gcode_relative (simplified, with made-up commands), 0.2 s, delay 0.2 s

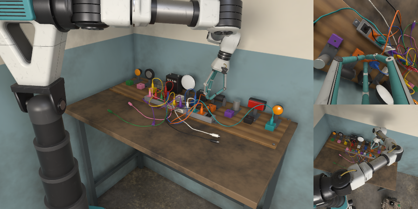R 460 -582 88, -3 24 -97, 40 89 21, 8, tips 0 -9 198, 6 1 197, -14 7 200. Base. Camera -655 -488 608, 88 13 -46, 14 -99 -1

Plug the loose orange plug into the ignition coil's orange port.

G91 G1 X-5.2 Y13.9 Z34.9 A-0.7 B0.1 C-3.1 S0.0
